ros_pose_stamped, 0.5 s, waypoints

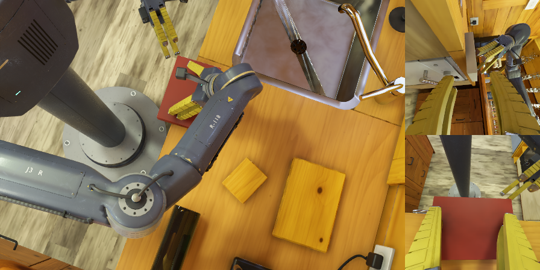R 339 196 37, -57 -15 -81, -25 97 0, 110. L 229 283 13, 84 -54 0, 0 0 100, 71. Camera 545 -32 1002, -9 16 -98, 81 58 2
right_pose: {position: {x: 0.3386, y: 0.1961, z: 0.0372}, orientation: {x: 0.119, y: -0.944, z: 0.040, w: 0.304}}
right_gripper: {position: 0.1102}
left_pose: {position: {x: 0.2292, y: 0.2830, z: 0.0133}, orientation: {x: 0.620, y: 0.339, z: 0.341, w: 0.620}}
left_gripper: {position: 0.0709}

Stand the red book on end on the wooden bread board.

right_pose: {position: {x: 0.3381, y: 0.1822, z: 0.0251}, orientation: {x: 0.208, y: -0.929, z: 0.063, w: 0.300}}
left_pose: {position: {x: 0.2301, y: 0.2831, z: 0.0130}, orientation: {x: 0.620, y: 0.339, z: 0.341, w: 0.621}}
left_gripper: {position: 0.0701}
